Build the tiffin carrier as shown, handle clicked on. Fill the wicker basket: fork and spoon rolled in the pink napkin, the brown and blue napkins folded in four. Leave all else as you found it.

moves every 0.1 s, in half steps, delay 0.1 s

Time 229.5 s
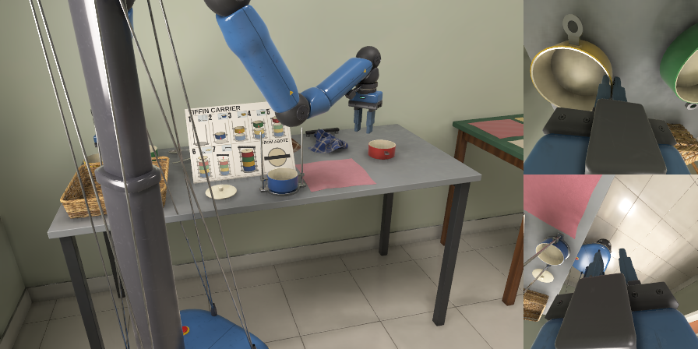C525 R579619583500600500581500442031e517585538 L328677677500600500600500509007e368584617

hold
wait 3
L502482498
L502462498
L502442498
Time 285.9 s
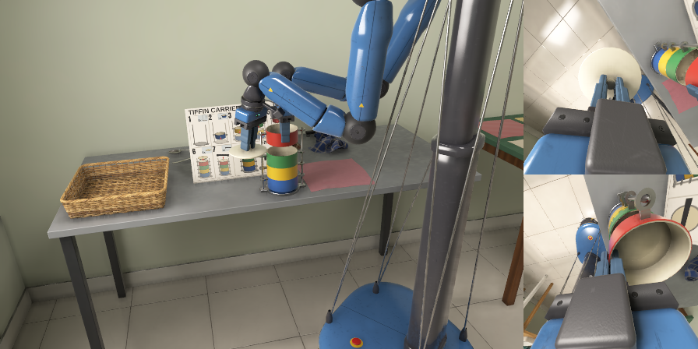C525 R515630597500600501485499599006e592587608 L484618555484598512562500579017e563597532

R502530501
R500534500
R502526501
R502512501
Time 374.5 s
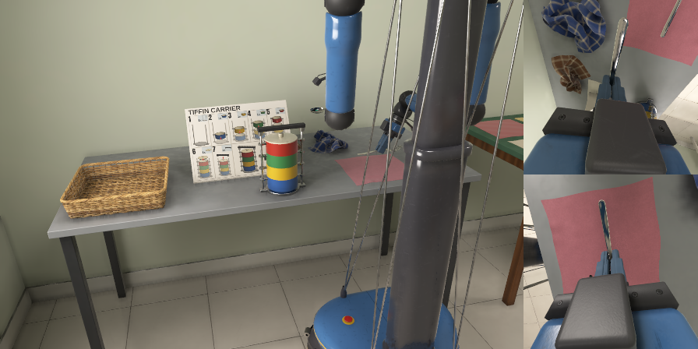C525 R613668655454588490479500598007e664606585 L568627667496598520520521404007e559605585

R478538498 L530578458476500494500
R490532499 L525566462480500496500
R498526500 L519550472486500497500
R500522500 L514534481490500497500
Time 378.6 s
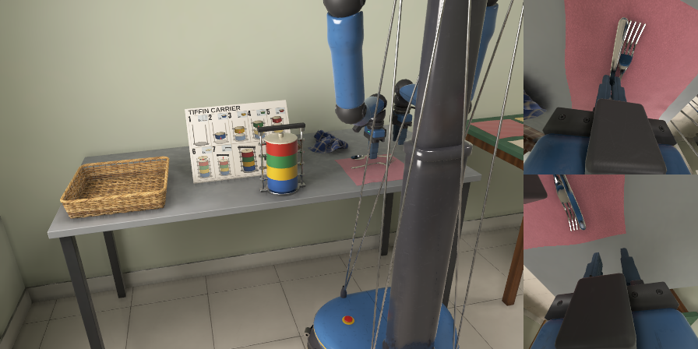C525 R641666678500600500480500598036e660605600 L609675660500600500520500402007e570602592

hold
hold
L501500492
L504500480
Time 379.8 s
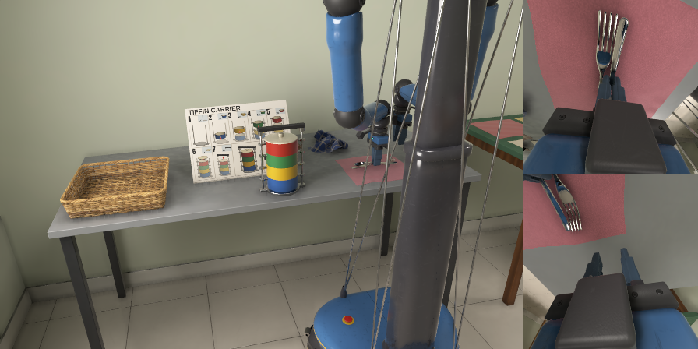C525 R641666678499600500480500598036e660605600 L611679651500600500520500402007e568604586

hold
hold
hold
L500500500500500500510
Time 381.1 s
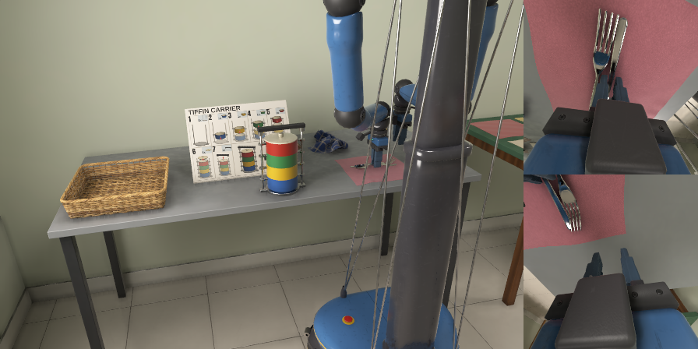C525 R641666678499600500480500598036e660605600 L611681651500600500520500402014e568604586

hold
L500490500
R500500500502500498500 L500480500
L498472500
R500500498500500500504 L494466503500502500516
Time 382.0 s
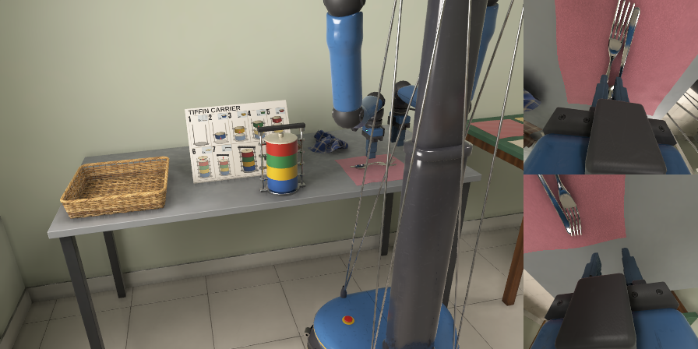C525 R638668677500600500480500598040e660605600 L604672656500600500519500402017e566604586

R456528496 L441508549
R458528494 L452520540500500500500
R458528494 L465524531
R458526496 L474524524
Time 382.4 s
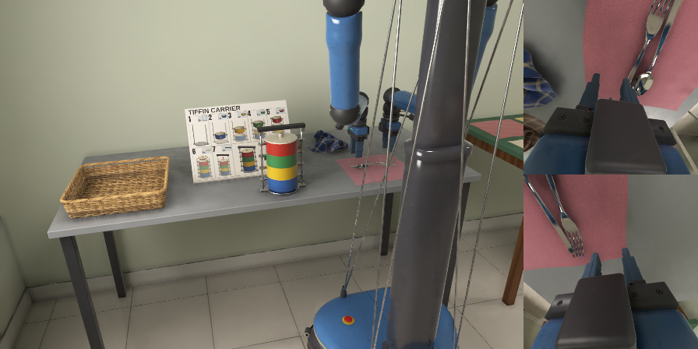C525 R630674677500600500480500598040e658605602 L593674666500600500519500402040e565603592

R470520497 L480518516
R482512496 L487512511
R490506499 L493506505
L498502502
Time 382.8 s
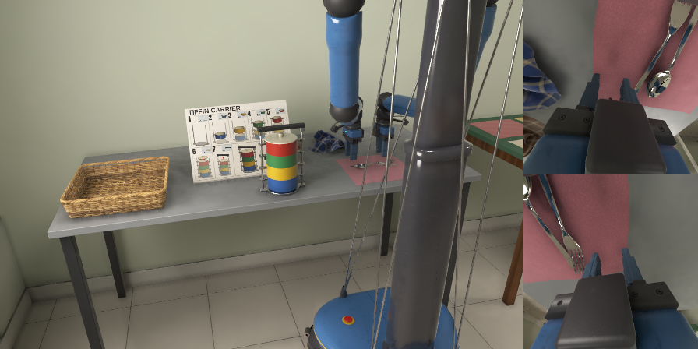C525 R623678676500600500480500598040e656605605 L589678670500600500519500402040e565602595

hold
hold
R500504500 L502504500
R500508500 L500508502
R500512500 L500512502500498500500
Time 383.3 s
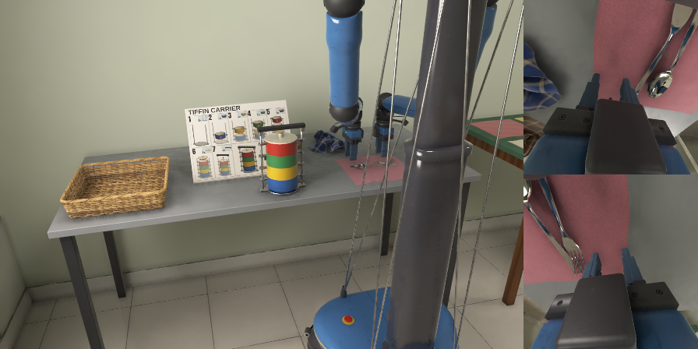C525 R623679676500600500480500598040e656605605 L588678670500600500519500402040e565602596

R500516502 L500516504
R500512502 L502514502
R502508500 L500508500
L500504500
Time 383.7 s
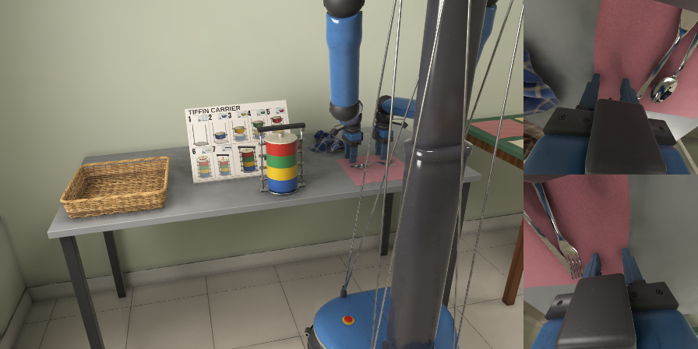C525 R623682676500600500480500598040e656605606 L589682671500600500520500402040e565601597

R500502500
hold
hold
R500502498498500500493 L500502498498500500494
R500502496498500500490 L501502494500500500490
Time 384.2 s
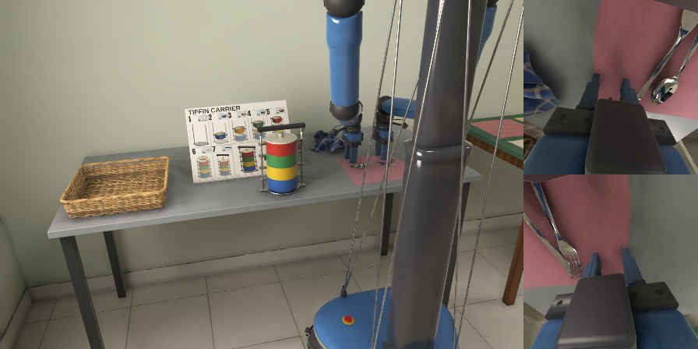C525 R623682676500600501480499598040e656605606 L589682671500600500520500402040e565601597

R501502494500500500490 L501502492500500500490
R503502490500500500480 L501502492500500500490
R503502490 L501502492498500500490
R503502490498500500490 L501502490498500500490
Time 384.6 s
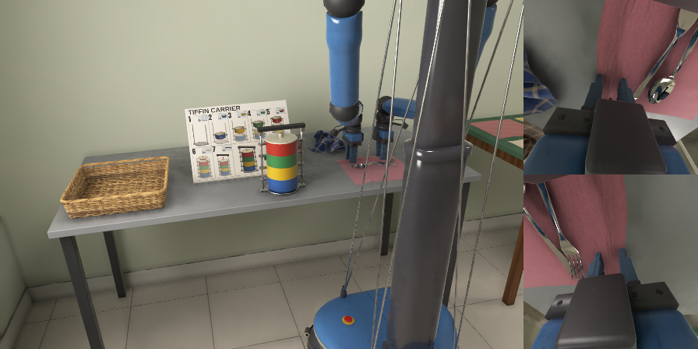C525 R623682676500600500480499598030e656605605 L589682670500600500520500402030e565601596

R503502490498500500490 L503502490500500500490
R503502492500500500490 L503502490
R501502492500500500490 L501502492500500500490
R501502490500500498490 L501502492498500500490
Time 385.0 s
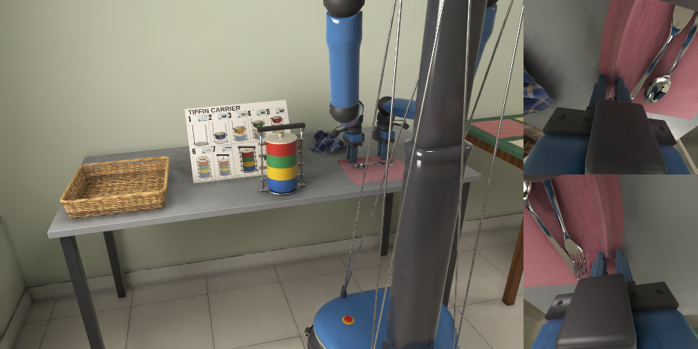C525 R624682674500600500480500598020e657605603 L589682668500600500520500402020e565602595

R503502492500500498490 L501502492498500500490
R503502494498500500495 L501502494
R500502496498500500495 L501502494500500502492
R500502496500500500495 L500502496500500502495
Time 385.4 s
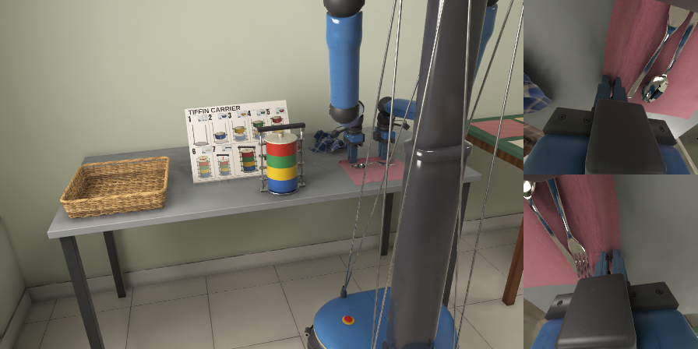C525 R624682673500600500480500598010e657605602 L589682667500600500520500402009e565602594

L500502498500500500495
hold
hold
hold
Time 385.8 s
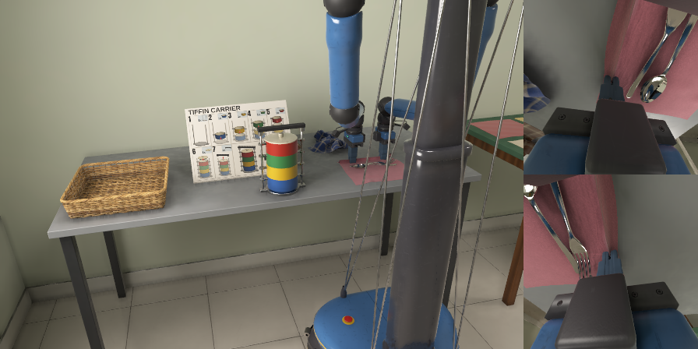C525 R624682672500600501480499598003e657605602 L589682666500600500520500402002e565602593

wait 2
R502490498508500501500 L500490498508500503500
R502478496518500504500 L500476496518500504500
R503474492522500504500 L501470490522500504500
R503476488522500504500 L503472486522500504500
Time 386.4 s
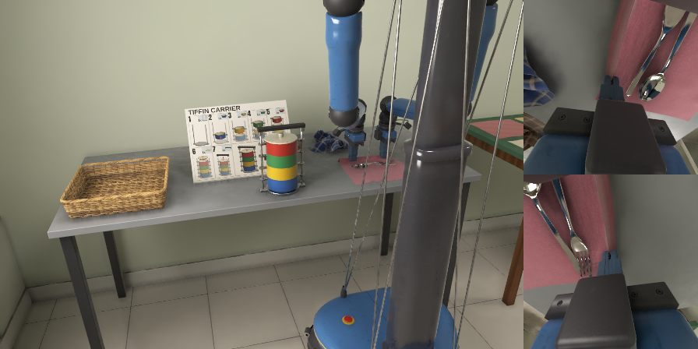C525 R624679672498600509480491598002e659606598 L590679666498600509520509402002e564604589

R503478486522500504500 L503476484522500506500
R503480484522500504500 L504480482522500506500
R504484482522500504500 L504484480522500504500
R504486480524500504500 L504486476522500504500
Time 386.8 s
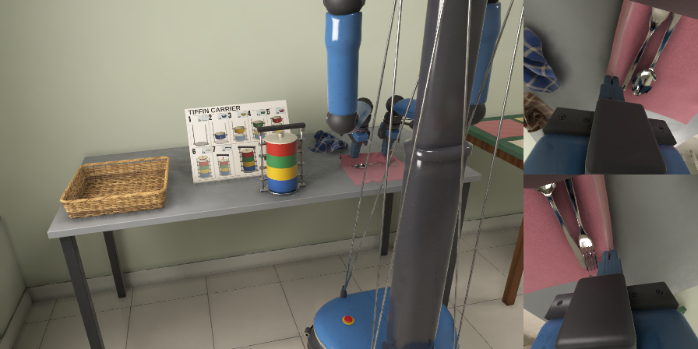C525 R625674668495597525481475595002e665606586 L590674662495597525520525405002e560605578

R504488476524500506500 L504488472522500506500
R506490472522500506500 L505490470524500506500
R507494470522500504500 L507496470524500504500
R507500470522500504500 L507500470522500504500
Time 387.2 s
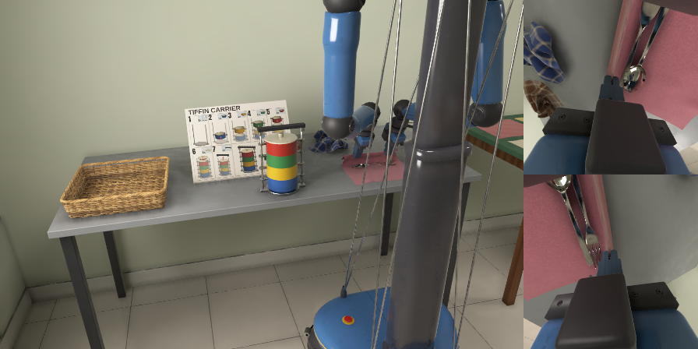C525 R626672663492591541482458589002e673604575 L591671656491591541518542411002e555606567

R507504470522500504500 L505506470522500504500
R506508472522500504500 L507510470522500504500
R506512472522500504500 L507514470520500504500
R506514472520500504500 L504516474520500504500
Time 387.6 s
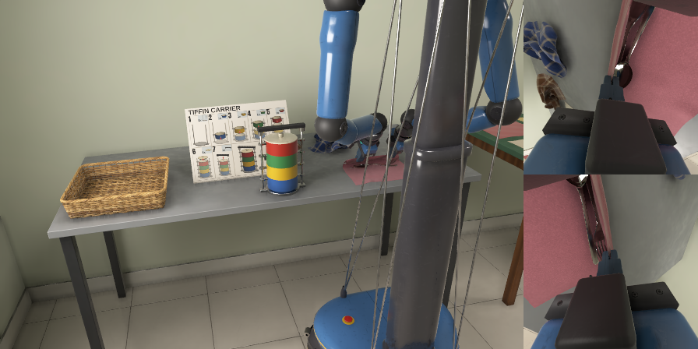C525 R627673657489584554483445582002e683600568 L593673650489584554517555418002e548605560

R504510482514500503500 L501512484512500503500
hold
L500500500500500500500
hold
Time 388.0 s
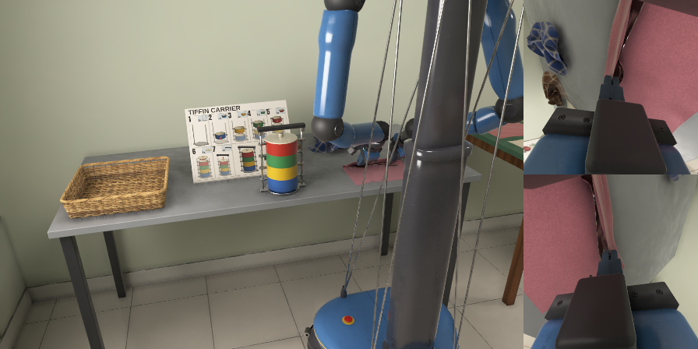C525 R628675653488577562485437576002e689598567 L593675647487578561516563424002e545604559

hold
hold
hold
R500498500500500500508 L500500500500500500508
R500498500500500500516 L500498500500500500516
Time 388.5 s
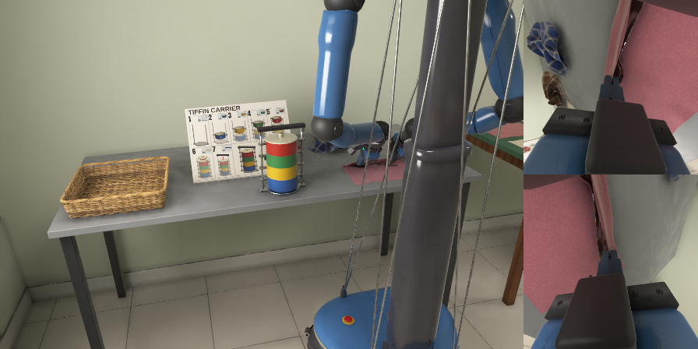C525 R628675654488578562485437576002e689598567 L593675647487578561516563424002e545604559

R500496500 L500496500
R500496500500500500518 L500496500500500500513
R500496500 L500496500
hold
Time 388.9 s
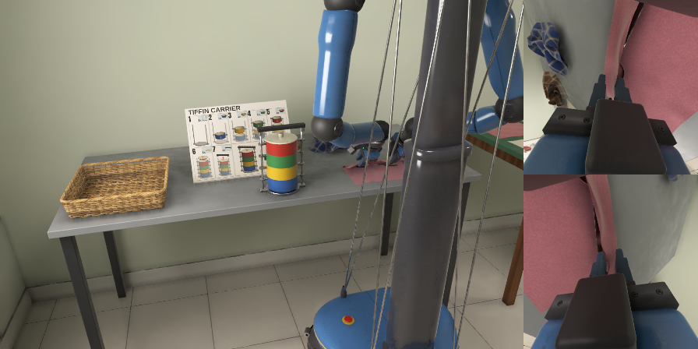C525 R628674654488578562485437576020e689598567 L593674647487578561516563424020e545604559

hold
hold
R500504500500500500492 L498502502500502500492
R500506502500500500487 L498506502500502502487
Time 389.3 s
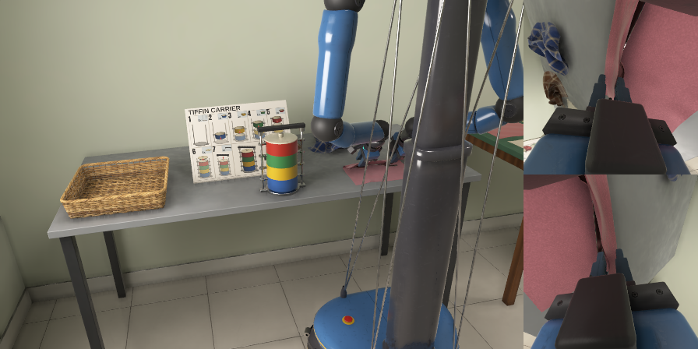C525 R628674654488578562485437576020e689598567 L593674647487578561516563424020e545604559

R498508504 L498508502
R498508504 L500508502
R500504502500500500497 L500504502
L500500502
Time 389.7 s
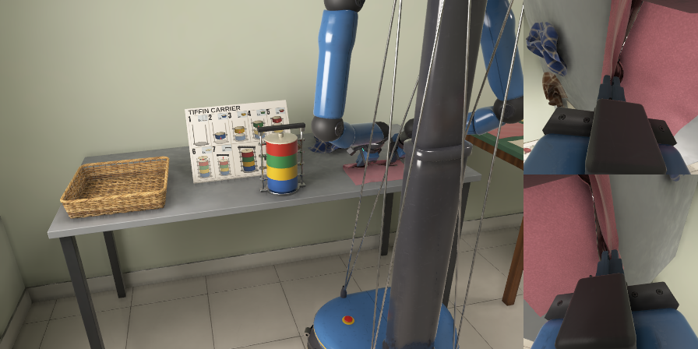C525 R627676654488578562485437576002e688599568 L593676647487578561515563423005e546605559

R500500498498500500505
L500500500502500498495
R500500500500500500500
L498500500500500500500
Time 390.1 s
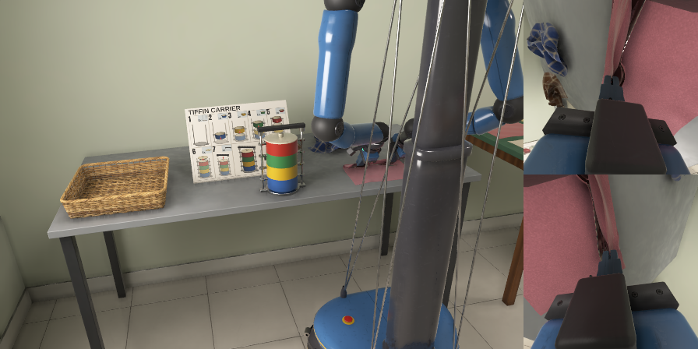C525 R627676654488578561485437576002e688599568 L593676648488578562515563424002e546605559

R500500500500500500495
hold
hold
hold
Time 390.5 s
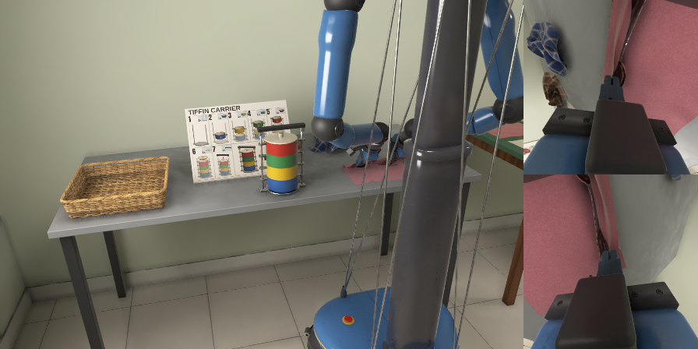C525 R627676654488578561485437576002e688599568 L593676648488578562515563424002e545604559

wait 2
R503496494496500500500 L503498492496500500500
R503494486492500499500 L505496484490500499500
R504496482488500497500 L506496480486500497500
R504500480484500497500 L504500478484498497500
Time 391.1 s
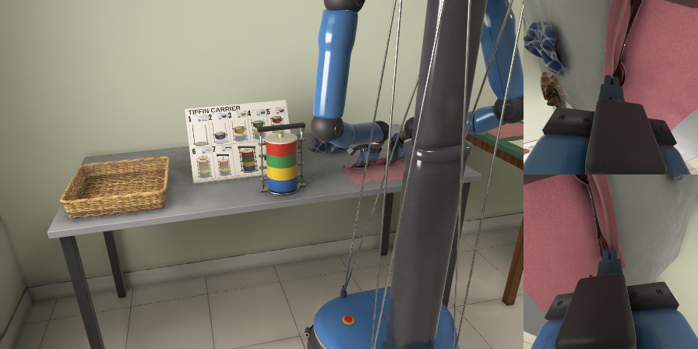C525 R628675653488580559485439578002e688598567 L593675646488580559515561422002e545604559

R504502480482500496500 L504502478482498496500
R504506478482500496500 L504506480482500496500
R504510482486500497500 L503510484484500497500
R503512488488500497500 L503512488488500497500
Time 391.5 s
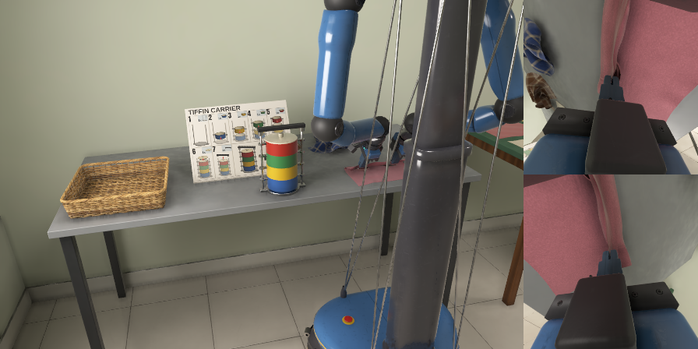C525 R629676648490587549483450585002e688598567 L594676641490587549517550415002e545604558

R503512492 L501514490492500499500
R501512494494500499500 L501514494494500499500
R500508496 L500510496
hold
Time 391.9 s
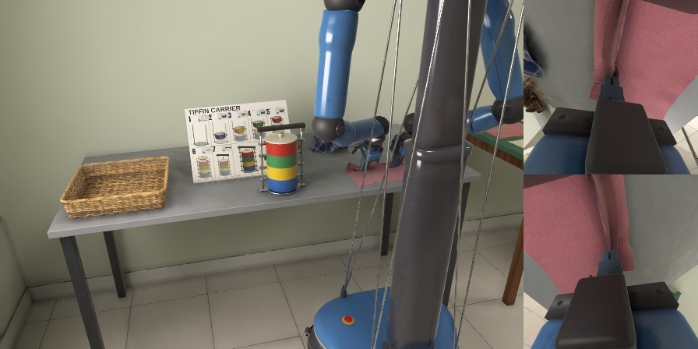C525 R629678646491590544483455588002e687599567 L595678639491590543518544412002e546605559

hold
hold
hold
hold
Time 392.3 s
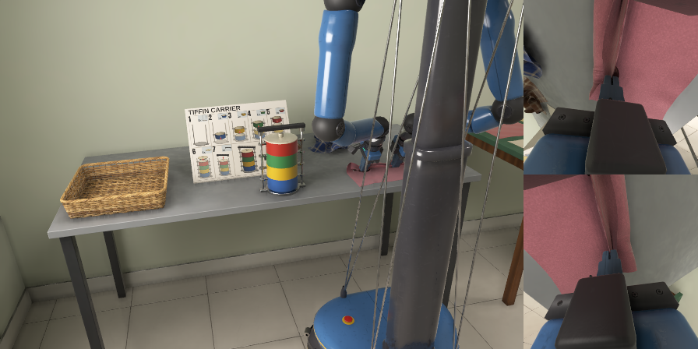C525 R629679646491590543482456588002e686599567 L595678639491590543518544412002e546605559

hold
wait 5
R500500500500500500510 L498504500498500500510
R500500500500500500508 L498504500498500500508
L500502500500500500500
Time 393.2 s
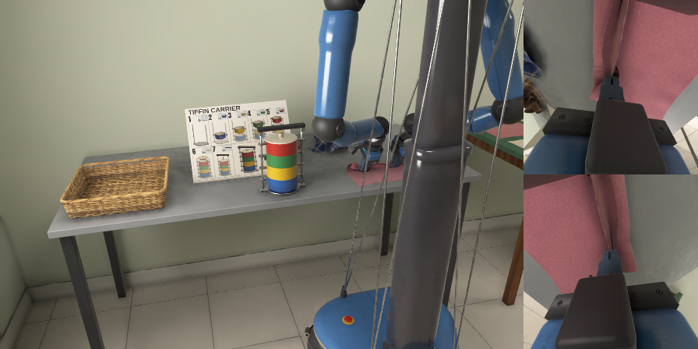C525 R629679646491590543482456588002e686599567 L595678639491590543518544412002e546605559

hold
R500500502500500498504 L500500502500500500504
R500498500 L500498500
R500496500500500500508 L500496500500500500508
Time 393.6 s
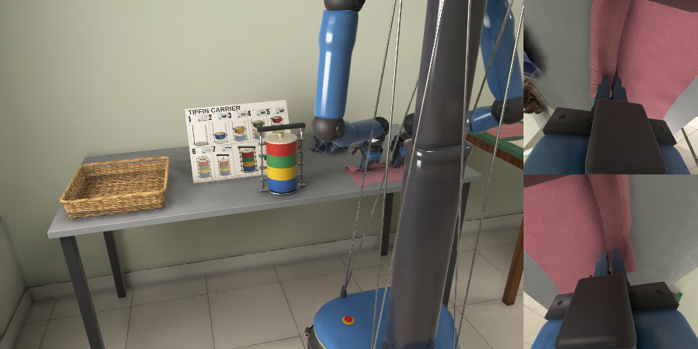C525 R629679646491590543482456588010e686599567 L595679639491590543518544412010e546605559

R500490496498500500500 L500490496498500500500
R503482490496500500503 L499484490496500500500
R504478480488500497500 L502478482490500497500
R507476470480500496504 L504476472482500496506
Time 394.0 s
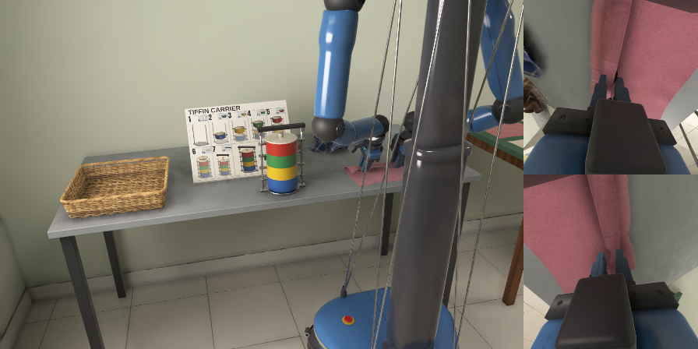C525 R629676645492590542482457589020e687599567 L595677638491591541518542411018e546604558

R507480461476500496500 L507480462474500496500
R510490453470500493500 L510490453470500493500
R511502449468500493500 L513502449468500493500
R511510449468500493500 L511512447468500493500
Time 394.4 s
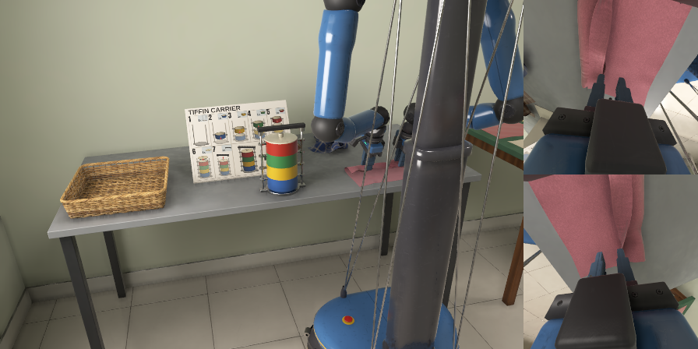C525 R631673637495597525481474595024e687598566 L596673630495597525519526405024e546604558

R510516453470500493500 L508516453472500494500
R507518461474500496500 L507518461474500496500
R504518474484500497500 L506518474482500496500
R503516486492500497500 L503514486490500497500
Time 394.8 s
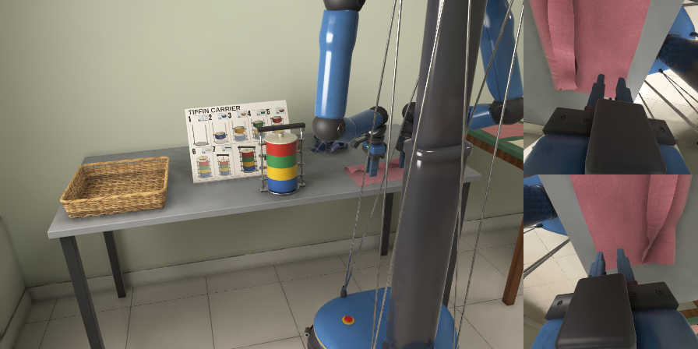C525 R633676627499600504480496598024e685599566 L598676620499600504520504402024e547605558

R503510492496500500500 L501508494
R500502498
hold
L500500500
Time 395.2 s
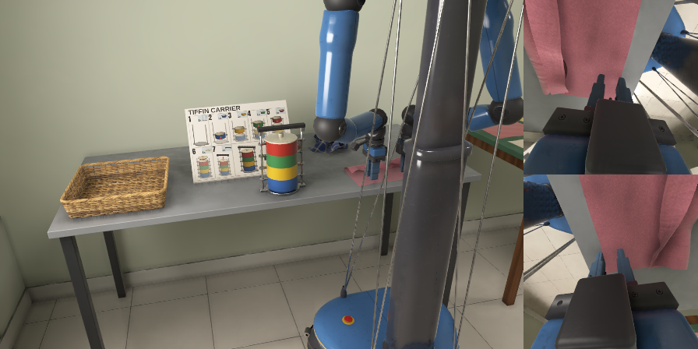C525 R634678625500600500480500598024e684599567 L599678618500600499520499402024e547605559

R500500500
R500504500 L500504498
R500508498 L502508496
R500514498 L503514494
R500518498 L503518494502500502500
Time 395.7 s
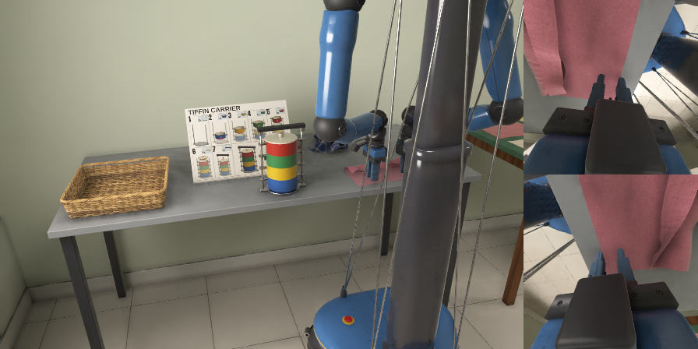C525 R633679625500600500480500598024e684599567 L599679617500600500520500402024e547605559

R498516498 L500514496
R500510498 L500508498500500500500
R500504500 L500506500
R500504500
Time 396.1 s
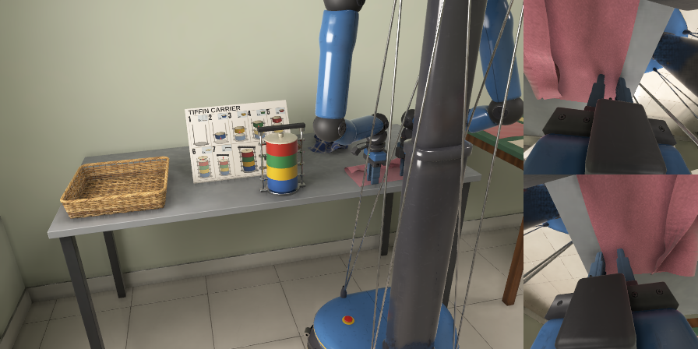C525 R633682624500600500480500598024e684600568 L599682617500600500520500402024e547605559

L500504500
hold
hold
R500504502500500500494 L500504502500500500494
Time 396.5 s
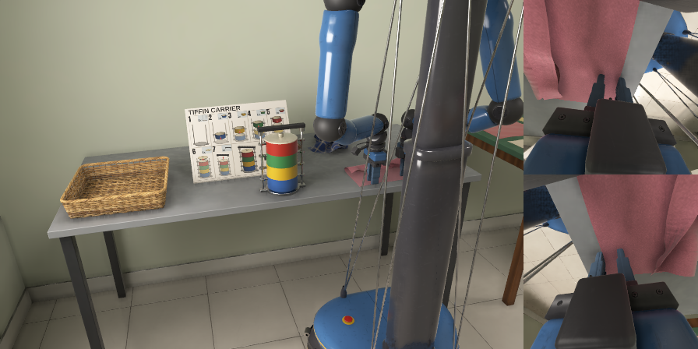C525 R633682624500600500480500598024e684600568 L599682617500600500520500402024e547605559

R500504504500500500490 L500504504500500500490
R499504506500500500490 L497504506500500500490
R499504508500500500490 L497504506500500500490
R499504508500500500492 L497504508500500500494
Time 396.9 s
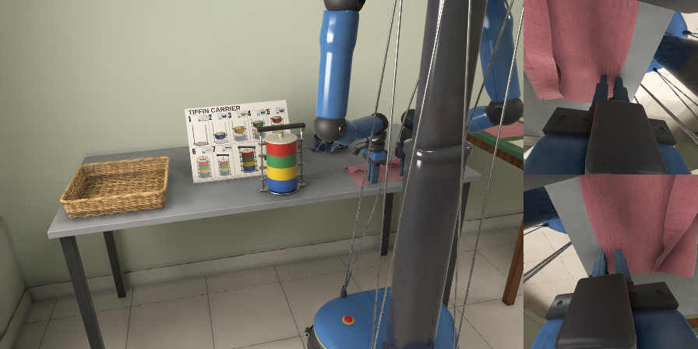C525 R633682625500600500480500598015e684600568 L599682617500600500520500402014e548605559

R499504508500500500493 L497504508500500500493
R499504508500500500493 L497504506500500500493
R499504506 L497504506500500500495
R500504504500500500495
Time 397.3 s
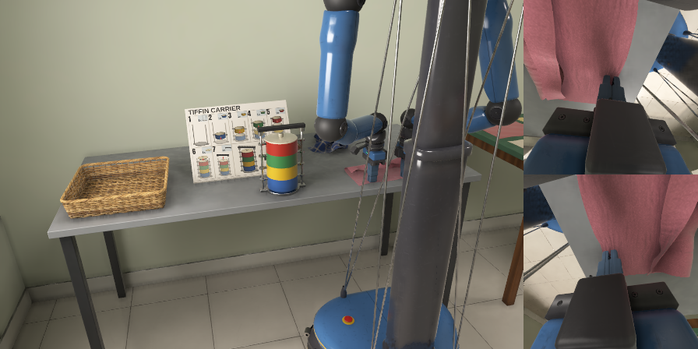C525 R633682626500600500480500598003e682600568 L599682619500600500520500402005e548605560

R500504504
L498504502
hold
hold
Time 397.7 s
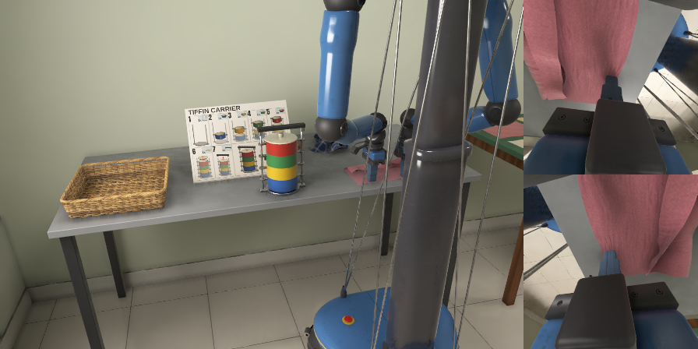C525 R633682627500600500480500598000e682600568 L599682619500600500520500402000e549605560

hold
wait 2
R500496502 L500496500
R500488502500500500524 L500488502500500502524
R499486508 L497486508
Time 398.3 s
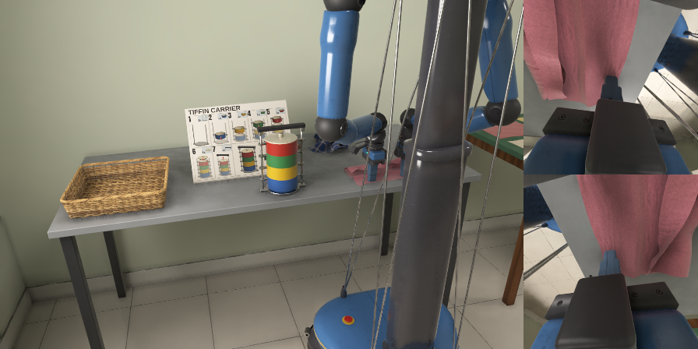C525 R633682627500600500480500598000e682601568 L599682619500600500520500402000e548605560

R499488512500500500540 L497488514500500500540
R497494514500500500540 L497494516500500500540
R497500510500500498535 L497500512500500500528
R499506506 L499506506
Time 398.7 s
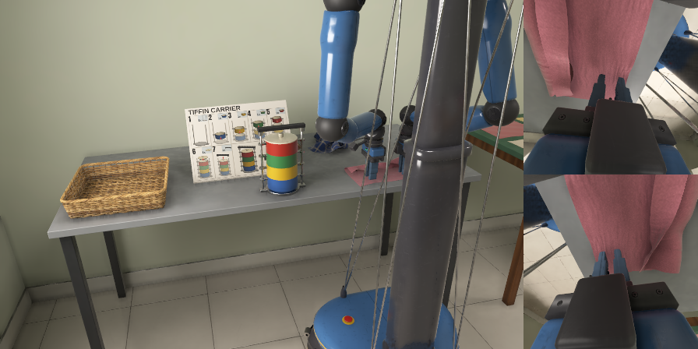C525 R632679629500600500480500598022e681601569 L598679622500600500520500402029e549605561

R500510502500500500500 L500510502
R500510502 L500510500
R500510500 L500510500
R500508500 L500508500
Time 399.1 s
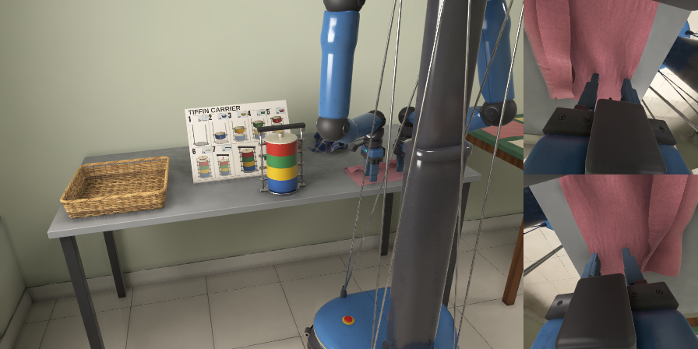C525 R632681630500600500480500598042e680601570 L598681623500600500520500402043e550605561

R500506500 L500506500
hold
hold
R500504502500500500493 L500504502500500500493
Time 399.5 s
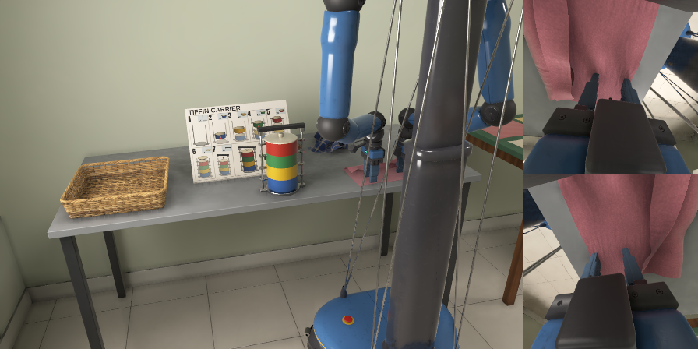C525 R632682630500600500480500598042e680601570 L598682623500600500520500402043e550605562

R498504504500500500490 L500504502500500500490
R497504506500500500490 L497504506500500500490
R499504506500500500490 L497504508
R499504508500500500490 L497504508500500500490
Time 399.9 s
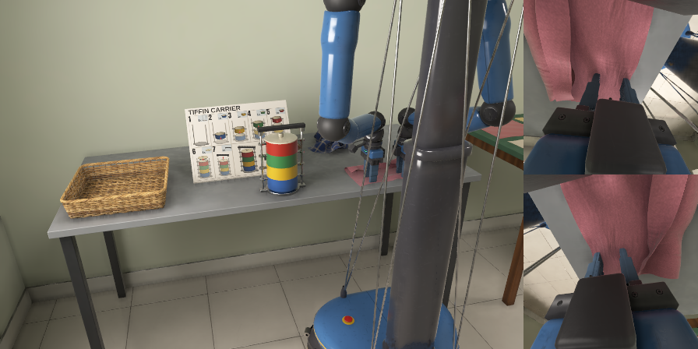C525 R632682631500600500480500598033e679602570 L598682623500600500520500402033e551605562

R499504510500500500490 L497504510502500500490
R499504510500502500490 L497504510502500500490
R499504510500502500490 L497504510
R499504510500500500490 L497504510500500500490
